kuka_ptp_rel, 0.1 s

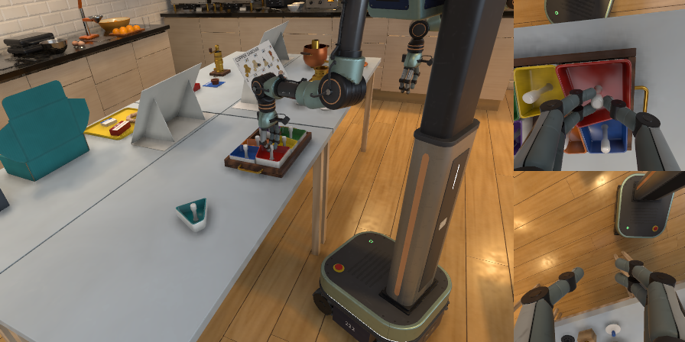R joints -46 52 127 35 -72 -64, 208 -359 173, 0 0 -100, -7 100 0, 44, tips 0 -31 145, 12 30 147, -12 30 146. L joints -7 8 94 10 -86 -73, 371 279 85, 0 -3 -100, -28 96 -3, 7, tips 0 12 145, 12 -13 147, -12 -11 145. Torso joints 890. Base. Camera -492 1007 686, 68 -51 -53, -64 -77 -7

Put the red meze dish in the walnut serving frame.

R: GRIP(44.8)
L: PTP_REL {A1 0.07, A2 -0.13, A3 -0.70, A4 -0.12, A5 0.62, A6 -0.12}
L: GRIP(0.0)
L: SET_thumb({thumb_x 0.0, thumb_y 1.0, thumb_z 1.0})
L: SET_middle({middle_x 0.0, middle_y -0.9, middle_z 0.9})
